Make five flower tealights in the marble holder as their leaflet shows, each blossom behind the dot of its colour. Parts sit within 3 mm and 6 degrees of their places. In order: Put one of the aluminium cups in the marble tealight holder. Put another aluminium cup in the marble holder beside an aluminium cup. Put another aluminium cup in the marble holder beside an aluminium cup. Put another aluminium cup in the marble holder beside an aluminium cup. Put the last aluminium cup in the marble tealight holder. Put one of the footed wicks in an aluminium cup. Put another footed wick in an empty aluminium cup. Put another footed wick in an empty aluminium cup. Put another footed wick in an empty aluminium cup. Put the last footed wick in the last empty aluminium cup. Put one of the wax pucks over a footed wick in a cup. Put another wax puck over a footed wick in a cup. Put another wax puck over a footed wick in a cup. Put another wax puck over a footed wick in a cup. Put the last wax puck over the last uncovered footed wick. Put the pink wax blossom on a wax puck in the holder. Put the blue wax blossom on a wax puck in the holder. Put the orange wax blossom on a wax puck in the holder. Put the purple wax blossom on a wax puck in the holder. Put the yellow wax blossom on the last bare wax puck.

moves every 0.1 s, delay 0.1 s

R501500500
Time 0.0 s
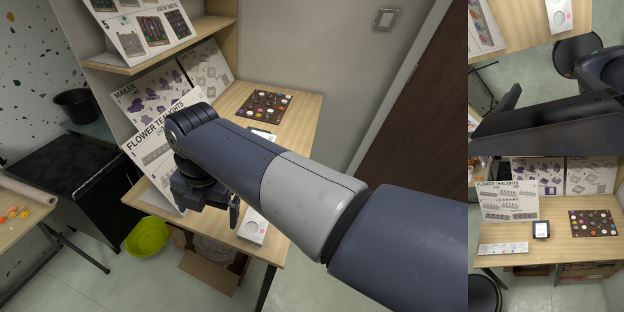C543 R486606309500600500594500467110e541529248 E519543

E490501
E465503
R501499499 E436506
E415507
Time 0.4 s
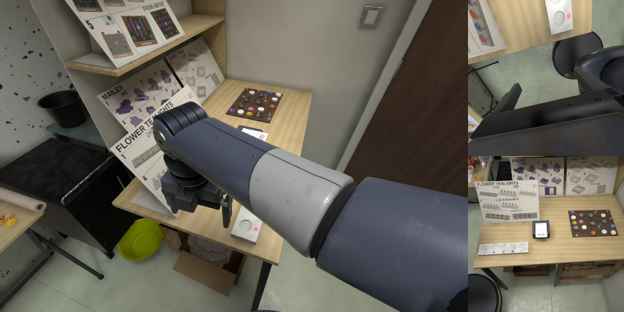C543 R479606308500600500597500475110e539529251 E515543

E414507
E436506
hold
hold
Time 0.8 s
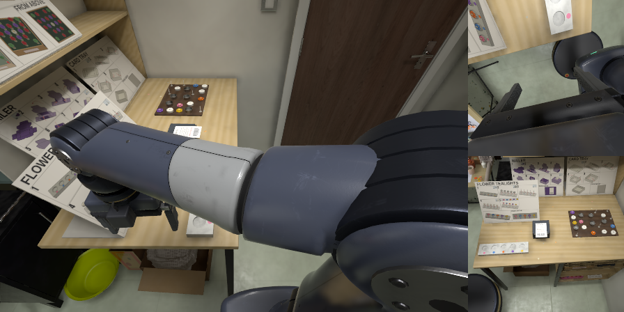C545 R454605296500600500600500508110e529528262 E496545

hold
hold
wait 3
B501499501
B502496504
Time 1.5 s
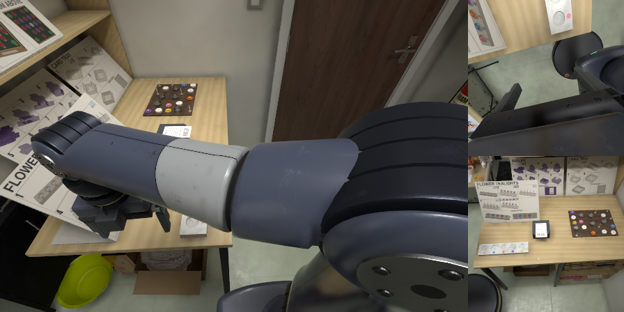C545 R451605295500600500599500511110e528528263 E494545

B504492508
B507488512
B509484517
B511480521
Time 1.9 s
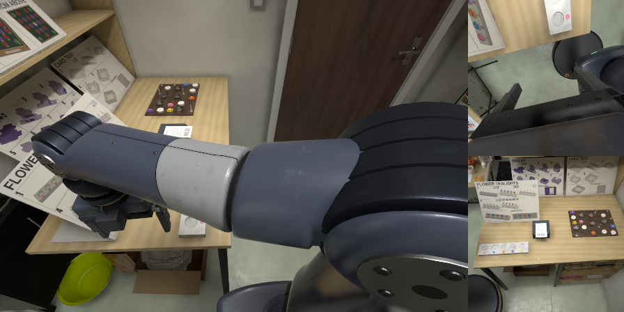C545 R452605295500600500599500511110e528528263 E494545

B513475525
B516472528
B518469531
B520466535
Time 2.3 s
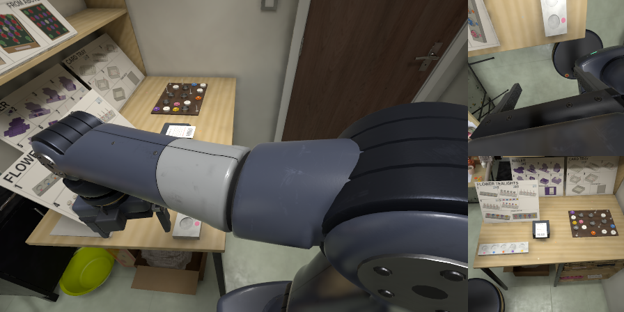C545 R452605295500600500599500511110e528528263 E494545

B522462539
B524459543
B526456545
B528453548
